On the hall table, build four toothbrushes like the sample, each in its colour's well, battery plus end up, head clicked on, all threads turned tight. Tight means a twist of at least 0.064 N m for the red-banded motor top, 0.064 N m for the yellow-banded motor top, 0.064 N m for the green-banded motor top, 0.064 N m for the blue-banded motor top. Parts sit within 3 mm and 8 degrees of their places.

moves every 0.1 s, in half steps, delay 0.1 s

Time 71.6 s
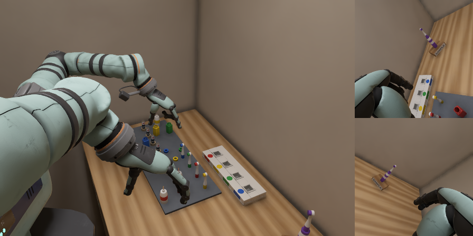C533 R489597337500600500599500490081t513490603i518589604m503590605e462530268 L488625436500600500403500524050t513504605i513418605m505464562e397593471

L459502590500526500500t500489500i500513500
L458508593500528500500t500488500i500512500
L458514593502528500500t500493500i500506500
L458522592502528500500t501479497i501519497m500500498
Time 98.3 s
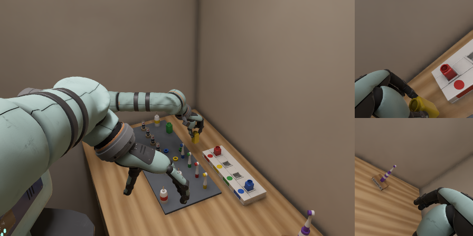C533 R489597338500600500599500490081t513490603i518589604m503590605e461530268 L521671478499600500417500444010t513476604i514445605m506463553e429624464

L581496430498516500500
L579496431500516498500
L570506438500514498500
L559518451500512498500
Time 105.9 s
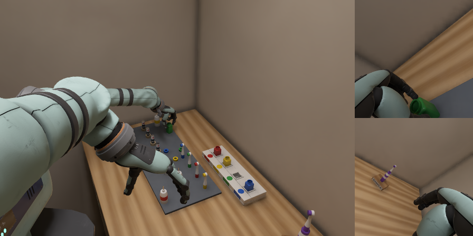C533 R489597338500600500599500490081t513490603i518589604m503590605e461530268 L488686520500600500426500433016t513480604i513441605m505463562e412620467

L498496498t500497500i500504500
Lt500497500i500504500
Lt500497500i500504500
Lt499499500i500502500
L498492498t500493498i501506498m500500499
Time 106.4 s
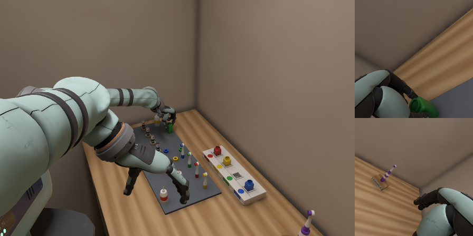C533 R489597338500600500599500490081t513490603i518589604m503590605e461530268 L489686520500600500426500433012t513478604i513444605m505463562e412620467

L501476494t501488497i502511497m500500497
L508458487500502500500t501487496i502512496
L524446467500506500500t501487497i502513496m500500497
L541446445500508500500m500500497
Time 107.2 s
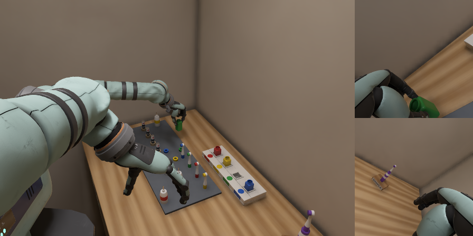C533 R489597337500600500599500490081t513490603i518589604m503590605e461530268 L503671503500600500421500438010t513477604i514445605m506463556e415614469

L567484416498508500500m500500498
L567486416498508498500
L567486414498510498500
L567488414500510500500
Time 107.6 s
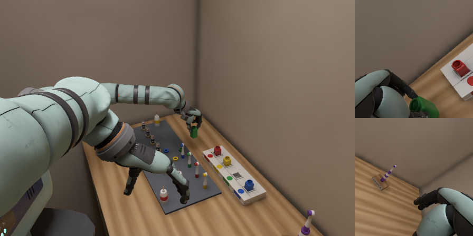C533 R489597338500600500599500490081t513490603i518589604m503590605e461530268 L519669484500600500417500444010t513477604i514445605m506463554e427617467

L567490416500508500500
L567492414498508498500
L567494414498510498500
L567494416500510500500
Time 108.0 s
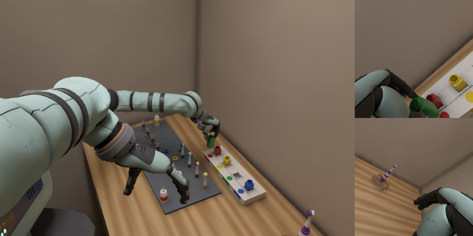C533 R489597338500600500599500490081t513490603i518589604m503590605e461530268 L534668466500600500414500449010t513477604i514445605m506463554e441623461

L565494415500508500500
L563500417500508500500
L553520430500508498500
L539538448500508498500t502487496m500499499
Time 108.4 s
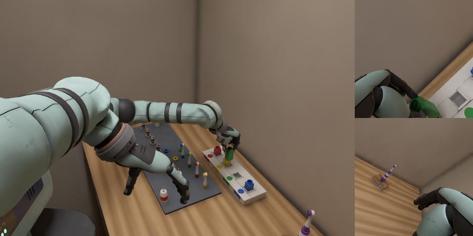C533 R489597337500600500599500490081t513490603i518589604m503590605e461530268 L549669448499600500411499455010t513477604i514445605m506463554e456627451

L520542472
L505534491500504498500
L498518498
hold
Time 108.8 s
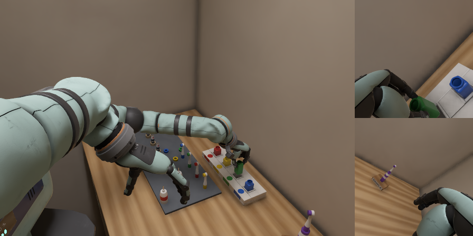C533 R489597338500600500599500490081t513490603i518589604m503590605e461530268 L553677442500600500409500459010t514477604i514445605m506462553e458630446

hold
L498496498
L498498498
L496502500500502500500
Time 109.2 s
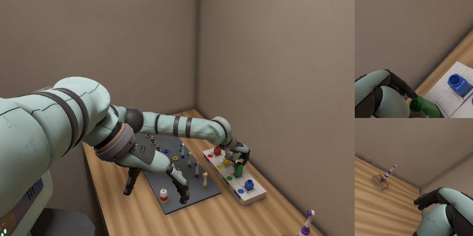C533 R489597337500600500599500490081t513490603i518589604m503590605e461530268 L553678442500600500409500459010t514477604i514445605m506462553e458631446

L496506500502504500500
L496508500
L498510498
L498512498
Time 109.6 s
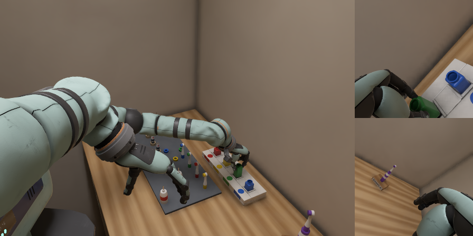C533 R489597338500600500599500490081t513490603i518589604m503590605e461530268 L553681443500600501408500460010t514477604i514445605m506462553e458631446

L498514498
L498512498
L498510498
hold
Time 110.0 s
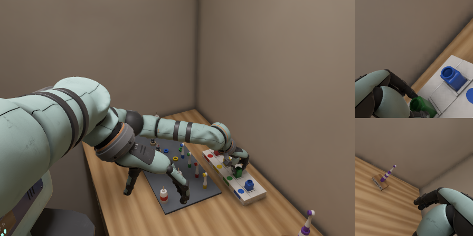C533 R489597338500600500599500490081t513490603i518589604m503590605e461530268 L553684442500600501408500460010t514477604i514445605m506462553e458632445

hold
hold
Lt500494499i500506499
L498494498t500501500i500501500
Li500499500
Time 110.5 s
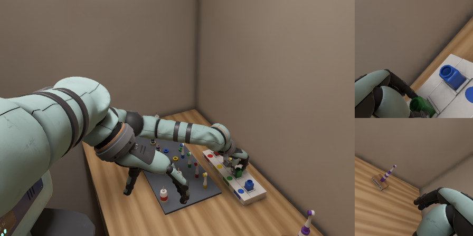C533 R489597338500600500599500490081t513490603i518589604m503590605e461530268 L553684442500600501408500460012t514477604i513444605m506462553e458633445

Lt500501500i500499500
Lt500501500i500498500
Lt500503500i500497500
Lt499505500i500496500m500501504
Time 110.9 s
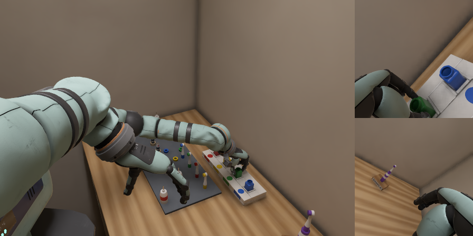C533 R489597338500600500599500490081t513490603i518589604m503590605e461530268 L553684442500600501408501460015t514480604i513442605m506462553e458633445

Li500496500m500502506
L498496500m500502506
L496488500t500496500i500503500m500500506
L494468501500498500500t500491499i500509499m500499503
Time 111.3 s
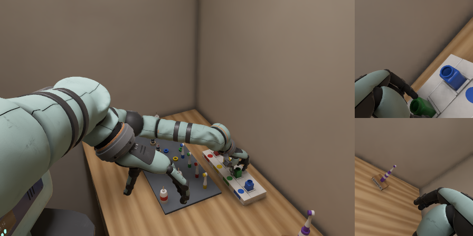C533 R489597338500600500599500490081t513490603i518589604m503590605e461530268 L553684442500600501408501460018t513483604i513439605m506464560e458632445

L480456512500494500500t500499500i500501500m500499503
L456454531502490500500t499500500i500499500
L435462548500486500500
L424472557500484500500
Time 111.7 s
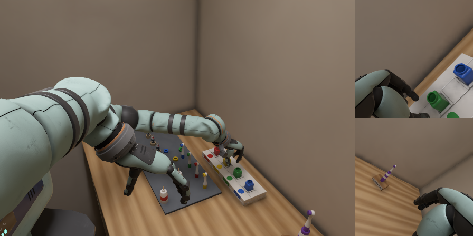C533 R489597337500600500599500490081t513490603i518589604m503590605e461530268 L545675449500600501411501454015t513480604i513442605m506463562e450630453

L418480560500484500500
L416486562500484502500
L418488562500484502500
L418490562500484500500
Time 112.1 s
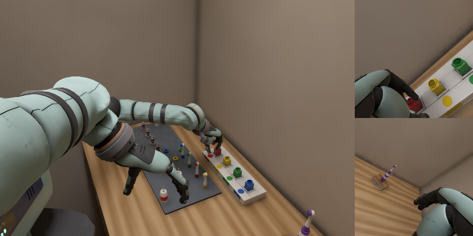C533 R489597338500600500599500490081t513490603i518589604m503590605e461530268 L527672463500600501418500443015t512480604i513441605m506463563e434625462

L416492562500484500500
L415494564500484502500
L418496562500484502500
L418498560500482500500
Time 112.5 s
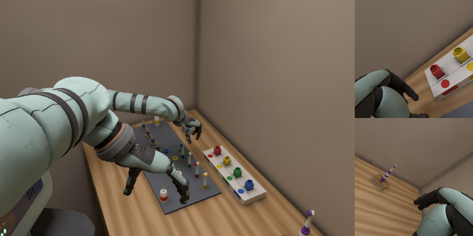C533 R489597338500600500599500490081t513490603i518589604m503590605e461530268 L509672477500600500425500434015t512480604i513441605m506463563e417618467

L418498562500482500500
L418498562500484500500
L418498562502484500500
L418498562502484502500
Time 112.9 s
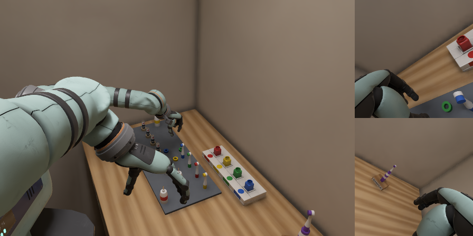C533 R489597338500600500599500490081t513490603i518589604m503590605e461530268 L491672491500600500434500425015t512480604i513441605m506463563e402613468

L418500560500484502500
L418502560500484500500
L420504558502484500500
L429506554502486500500
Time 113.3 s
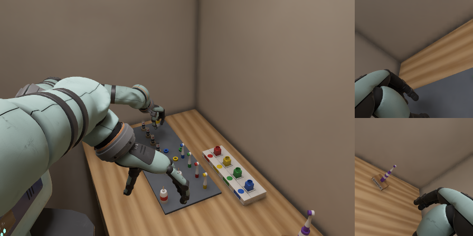C533 R489597338500600500599500490081t513490603i518589604m503590605e461530268 L474673505500600500444500417015t512480604i513441605m506463563e390611466

L442510543500488500500
L462514528500492500500
L480514512502494500500
L492506503
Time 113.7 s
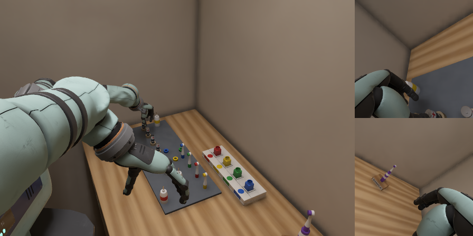C533 R489597338500600500599500490081t513490603i518589604m503590605e461530268 L465676512500600500450500414015t512480604i513441605m506463563e386612464

hold
hold
L498506498
L498516498
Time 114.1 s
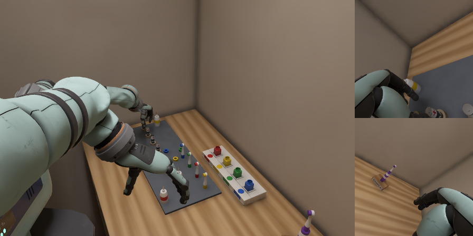C533 R489597337500600500599500490081t513490603i518589604m503590605e461530268 L464678512500600500450500413015t512480604i513441605m506463563e386613464

L498522498
L498524498t500498500i499503500
L500518498t500496500i499505500
L498508500t500496500i500505500
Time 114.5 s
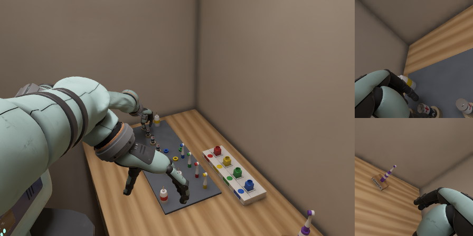C533 R489597338500600500599500490081t513490603i518589604m503590605e461530268 L464683512500600500450500413012t512478604i512444605m506463563e387616463

L498502498t500496500i501506500
Lt500496500i501506500
Lt500496500i500505500
Lt500496500i500506500
